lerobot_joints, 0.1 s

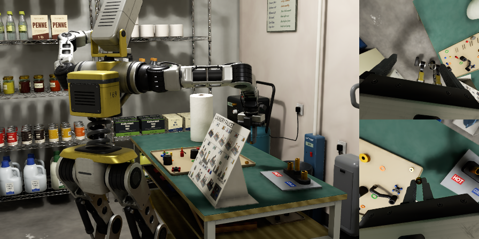R joints 99 73 -121 87 -87 64 22, 434 -467 122, 7 -1 -100, -16 -99 0, 16. L joints 125 38 -113 71 -64 99 -149, 511 264 409, 0 0 -100, 2 -100 0, 110. Torso joints 390. Base. Camera -1358 -988 581, 88 43 -19, 44 -90 -2
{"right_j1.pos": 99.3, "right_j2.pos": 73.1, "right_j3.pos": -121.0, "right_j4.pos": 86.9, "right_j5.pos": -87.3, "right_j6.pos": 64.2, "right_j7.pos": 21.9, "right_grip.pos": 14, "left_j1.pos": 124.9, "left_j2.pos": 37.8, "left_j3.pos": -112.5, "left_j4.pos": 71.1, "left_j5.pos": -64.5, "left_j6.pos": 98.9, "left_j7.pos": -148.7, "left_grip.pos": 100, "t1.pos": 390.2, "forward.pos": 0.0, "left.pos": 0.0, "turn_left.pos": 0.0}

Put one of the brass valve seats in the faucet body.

{"right_j1.pos": 98.7, "right_j2.pos": 77.4, "right_j3.pos": -119.9, "right_j4.pos": 82.2, "right_j5.pos": -86.2, "right_j6.pos": 65.1, "right_j7.pos": 20.0, "right_grip.pos": 0, "left_j1.pos": 124.9, "left_j2.pos": 37.7, "left_j3.pos": -112.5, "left_j4.pos": 71.1, "left_j5.pos": -64.5, "left_j6.pos": 98.9, "left_j7.pos": -148.6, "left_grip.pos": 100, "t1.pos": 390.2, "forward.pos": 0.0, "left.pos": 0.0, "turn_left.pos": 0.0}
